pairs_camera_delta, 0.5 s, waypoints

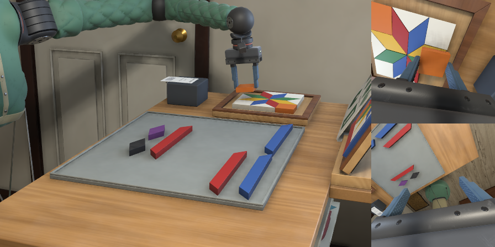R -165 -294 1162, 0 96 29, -63 22 -74, 110. L 199 -128 1872, 12 96 25, -94 2 35, 56. Camera 508, 0 -96 -29

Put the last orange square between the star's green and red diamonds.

R: position x=+0 y=+0 z=+0 rotation rx=+0.0 ry=+0.0 rz=-0.1 | L: position x=+29 y=-14 z=+80 rotation rx=-0.1 ry=+0.8 rz=-0.9 grip=-8
